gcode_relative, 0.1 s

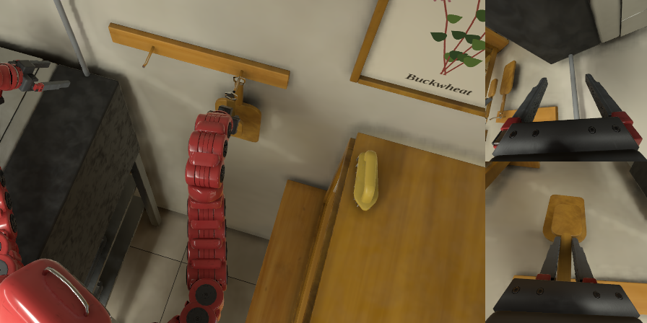R 785 -122 1410, 58 0 -81, 0 100 0, 23. L 760 377 1426, 62 -34 -71, 47 88 0, 77. Camera 65 -344 2834, 39 10 -92, 29 -96 2

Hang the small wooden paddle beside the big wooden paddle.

T1 G91 G1 X-0.4 Y-0.7 Z0.0 A0.0 B0.0 C0.0 S0.0
T2 G91 G1 X0.4 Y-1.4 Z0.3
